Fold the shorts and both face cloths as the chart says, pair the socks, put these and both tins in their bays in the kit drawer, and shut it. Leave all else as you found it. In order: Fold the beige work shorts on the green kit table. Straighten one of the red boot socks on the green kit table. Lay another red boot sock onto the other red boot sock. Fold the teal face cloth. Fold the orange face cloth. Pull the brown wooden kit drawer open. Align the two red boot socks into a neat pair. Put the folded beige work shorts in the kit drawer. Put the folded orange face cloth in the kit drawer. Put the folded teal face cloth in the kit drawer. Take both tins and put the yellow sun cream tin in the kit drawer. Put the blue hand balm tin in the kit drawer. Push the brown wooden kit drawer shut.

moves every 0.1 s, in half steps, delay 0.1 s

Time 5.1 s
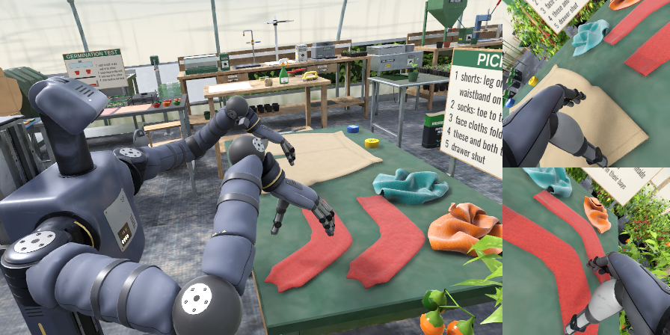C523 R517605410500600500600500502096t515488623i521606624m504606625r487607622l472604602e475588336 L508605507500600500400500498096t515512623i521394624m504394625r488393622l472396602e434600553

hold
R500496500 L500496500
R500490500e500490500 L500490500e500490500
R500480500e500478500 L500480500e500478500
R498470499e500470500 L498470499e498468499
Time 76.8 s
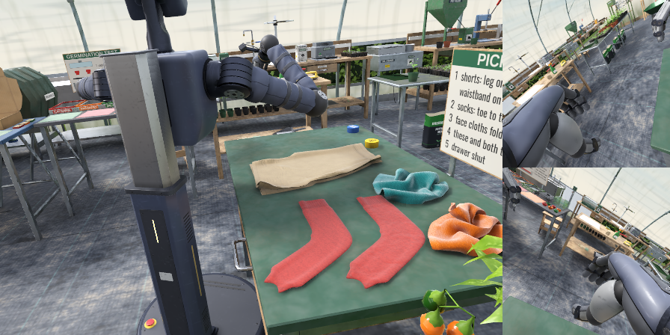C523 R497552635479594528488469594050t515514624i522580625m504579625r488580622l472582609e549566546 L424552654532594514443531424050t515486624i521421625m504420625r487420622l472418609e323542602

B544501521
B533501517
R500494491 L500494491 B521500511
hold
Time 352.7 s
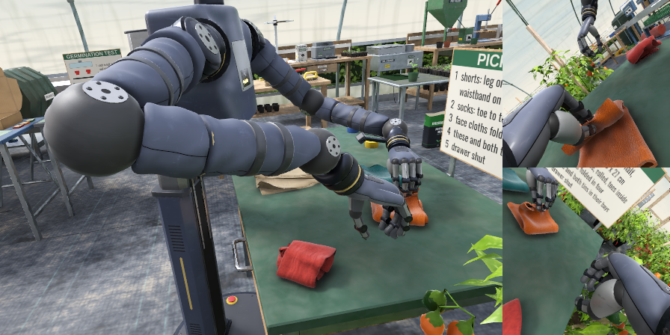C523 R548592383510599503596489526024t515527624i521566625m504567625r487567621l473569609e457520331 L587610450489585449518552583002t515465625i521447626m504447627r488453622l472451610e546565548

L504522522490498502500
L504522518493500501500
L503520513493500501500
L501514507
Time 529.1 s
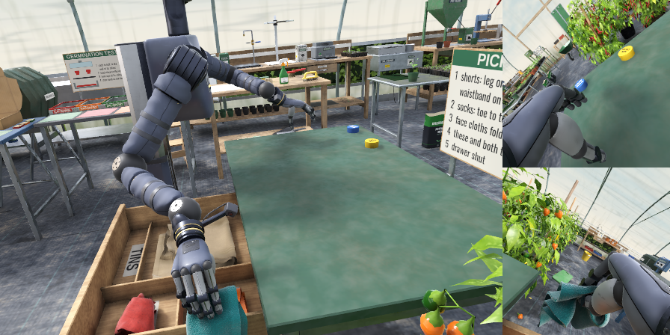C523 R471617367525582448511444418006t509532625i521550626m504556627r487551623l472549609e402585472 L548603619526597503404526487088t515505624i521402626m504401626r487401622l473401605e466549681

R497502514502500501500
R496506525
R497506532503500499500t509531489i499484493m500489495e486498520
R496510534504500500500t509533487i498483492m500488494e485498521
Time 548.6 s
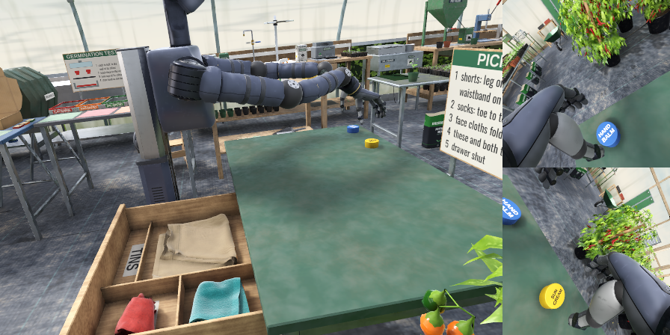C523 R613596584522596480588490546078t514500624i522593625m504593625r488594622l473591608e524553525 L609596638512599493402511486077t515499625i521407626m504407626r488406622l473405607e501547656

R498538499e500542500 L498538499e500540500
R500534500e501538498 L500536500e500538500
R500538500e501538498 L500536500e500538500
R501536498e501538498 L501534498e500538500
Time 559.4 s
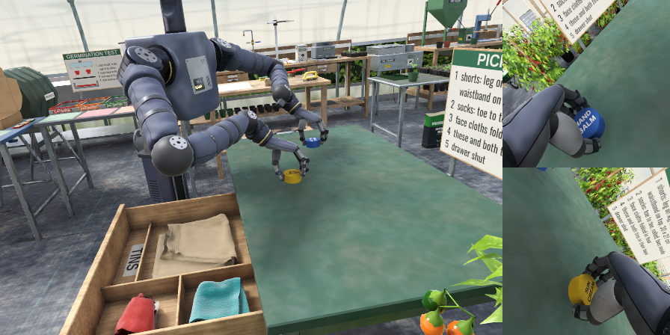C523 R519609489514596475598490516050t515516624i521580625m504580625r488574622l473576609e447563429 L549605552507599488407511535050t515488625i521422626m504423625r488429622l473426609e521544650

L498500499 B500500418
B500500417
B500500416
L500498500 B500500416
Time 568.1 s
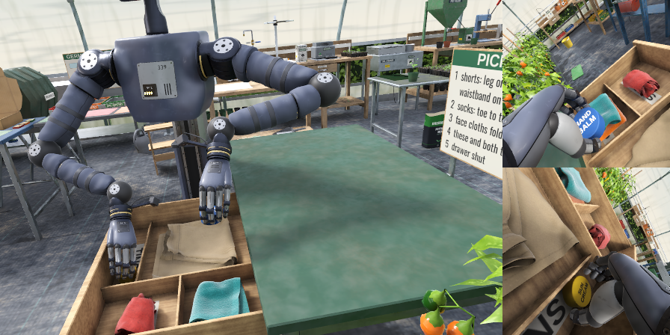C523 R394650444481596478547490412065t515507624i521587626m504586625r488588622l473589609e321579506 L462605433490599490506511599050t515488625i521422626m504423625r488429622l473426609e545544485

R500466500
R500456500
R500448500
R502444501
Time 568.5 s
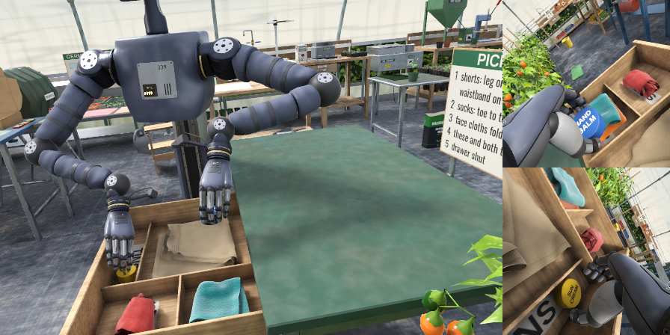C523 R394642444481596478547489412065t515507624i521587626m504586625r488588622l473589609e319576505 L462605433490599490506511599050t515488625i521422626m504423625r488429622l473426609e545544485

R500444500e487478485
R500444500e488476483
R500448500
R500454500
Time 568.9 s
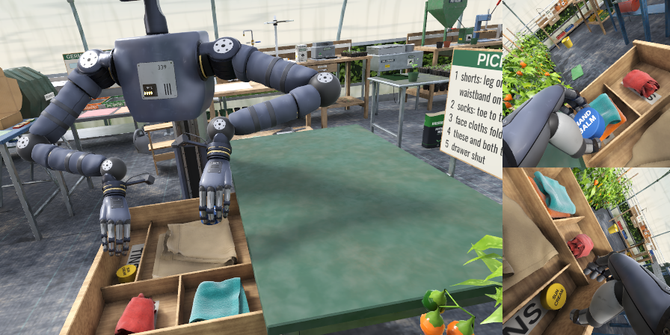C523 R394630444481596478547489412065t515507624i521587626m504586625r488588622l473589609e316572502 L462605433490599490506511599050t515488625i521422626m504423625r488429622l473426609e545544485

R500464500
R502474501
R500486500
hold
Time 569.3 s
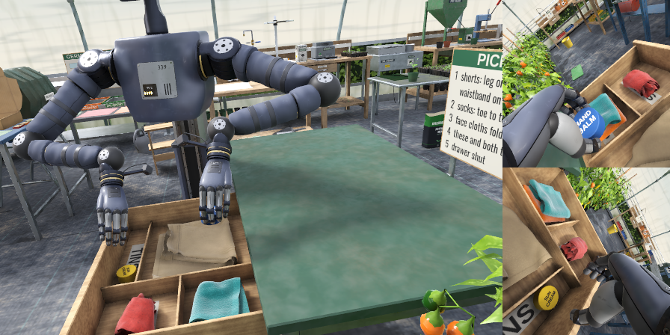C523 R394623444481596478547489412065t515507624i521587626m504586625r488588622l473589609e315570501 L462605433490599490506511599050t515488625i521422626m504423625r488429622l473426609e545544485

hold
hold
R485498499499496497500t500509500i500493500m500492500r500492500l500493500 L496500503
R467494499496492496500t500512500i500489500m500488500r500489500l500490500 L491500504
R446490500493488492500t500512500i500489500m500488500r500488500l500490499 L485502508500502500500
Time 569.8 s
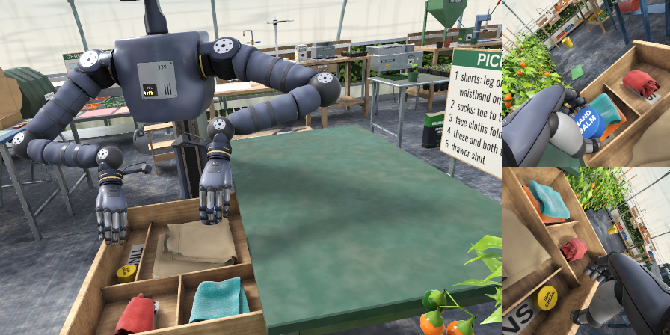C523 R393622444482596478548489413062t515508624i521585626m504585625r488586622l473587610e313569502 L462605433490599490506511599050t515488625i521422626m504423625r488429622l473426609e545544485

R433488500493482487500t500510500i500488500m500488500r500488500l500490499 L480502513
R427488499491480487500t500509500i500487500m500488500r500487500l500489500e429438556 L477504515501502498500
R428488500491478487500t500509500i500487500m500487500r500487500l500487500 L475504514
R437494500492478485500t500510500i500493500m500494500r500494499l500489500 L472506515500502500500
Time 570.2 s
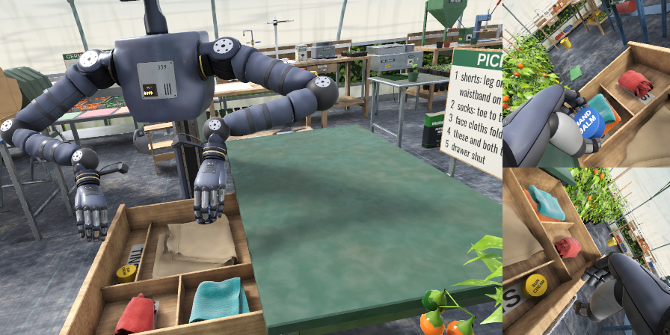C523 R380620443492595470557480420031t515523624i521569626m504568626r488570622l473572609e300559512 L458606435490599490507511599050t515488625i521422626m504423625r488429622l473426609e543546483

R446498500493478483500t500510500i500493500m500494500r500494499l500495500 L470506519500502500500
R452502503495478484500t500504499i500495499m500497499l500497500 L467506521500502500500
R454506506495478484500t500502500i500497500m500497500 L465504521500502500500
R459510511495478484500t500504499i500497499m500498499 L464504522500502500500
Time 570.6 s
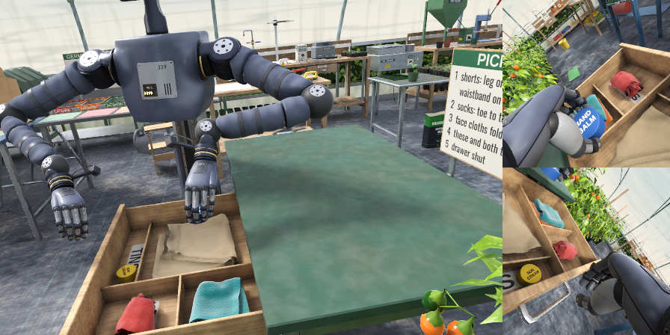C523 R368619443508593465566469432011t515533624i521559626m504559625r488560621l473562609e291549523 L451607439491599490509511599050t515488625i521422626m504423625r488429622l473426609e538551480

R462514514495478484500t501511497i500494498m500497499 L463506524500502500500
R465514516495476484500t500501500i500499500m500499500 L460508527500502500500e465526480
R467514517495476484500i500503501m500501501 L457506528500502500500e462526479
R471516517495478484500i500504501 L455506527500502500500e461530480
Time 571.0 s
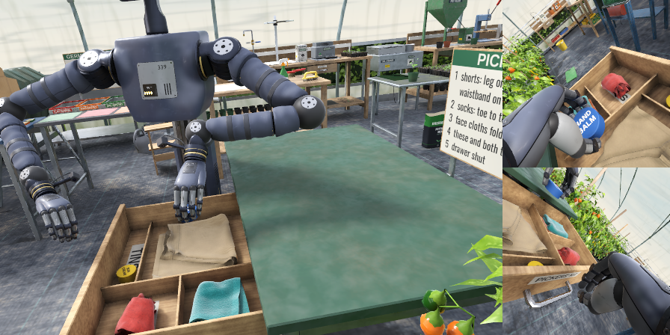C523 R360622446525590464573458446001t516540623i521554624m504557625r488559621l473561609e289545527 L443609445490599490510511599050t515488625i521422626m504423625r488429622l473426609e532557476

R477520520497478483500m500501500 L454508529500502500500
R484518519497478483500 L453508530500502500500
R489518517496478485500 L451508531500502500500
R494520517496476485500 L449510535
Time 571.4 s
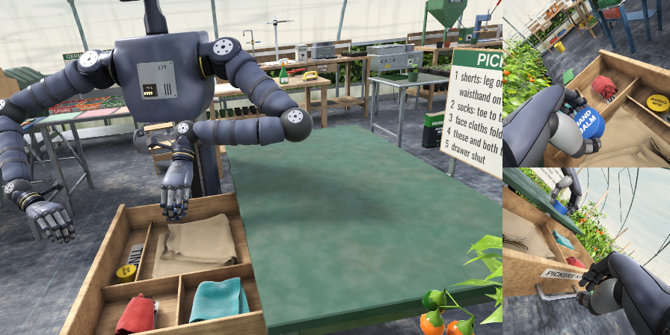C523 R355625450542584467575447460008t515535624i521558625m504558625r488559621l473561609e289547527 L433610451490599490511511599050t515488625i521422626m504423625r488429622l473426609e522565473

R494522517499476484500 L445510538500502500500e438534489
R494526517499478484500 L441510542500504500500t499491499m501504499e433534491
R496528518498478486500 L438510543e430536496
R495530520498478486500 L438512543e428538502
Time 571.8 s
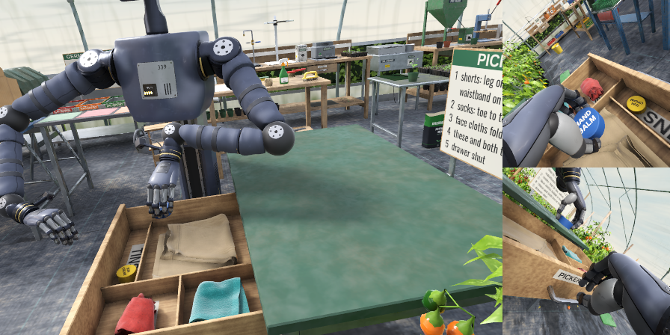C523 R354630454557578474573437474008t515535624i521558625m504558625r488559621l473561609e293552522 L421612459490599491513511599050t515488625i521422626m504422625r488429622l473426609e508573471

R495528520499478484500 L437514540500502500500e427534504
R498528517501480485500 L438516538e429530507
R499528515500480487500 L438518534502502501500e434526512
R507526517499482488500 L440522530502504501500e437522513
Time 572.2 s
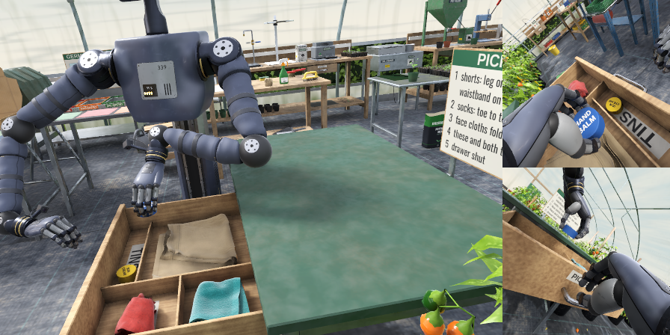C523 R353636459569570484569429486008t515535624i521558625m504558625r488559621l473561609e299561516 L407616468490599491514511598050t514487624i521422626m504422626r488429622l473426609e492580472

R519524516500486491500 L441526529e441520515
R526524515500488491500 L445528524t501492499e445516517
R527522513500488491500 L450528520
R524518510501492494500 L462524514500502500500
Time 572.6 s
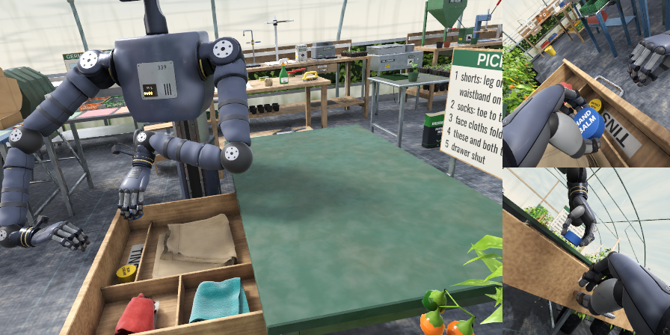C523 R357641462576564492564423494008t515535624i521558625m504558625r488559621l473561609e307568511 L394621474490599491516510598050t514487624i521422626m504422625r488429622l473426609e478585475

R520510505501494498500 L473518509
R512504504 L487508504t501490499i499504499
L496502503
hold
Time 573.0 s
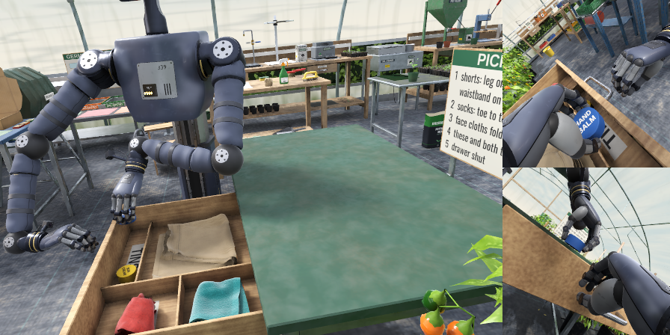C523 R361644464578562496562422497008t515535624i521558625m504558625r488559621l473561609e311572509 L387625476490599492517510598050t515487624i521422625m504422625r488429622l473426609e473587477

Lm500505499
Lt501490499
L500506500
L500514500
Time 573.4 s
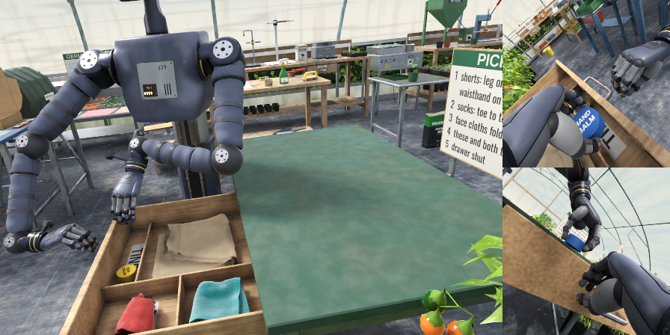C523 R361644464578562496562422497008t515535624i521558625m504558625r488559621l473561609e311572509 L387626476490599492517510598050t515487624i520422625m504422625r488429622l473426609e473587478

R500500500 L500524500500502500500
L500530500
L498536499499502502500e504502502
L498538499499504502500
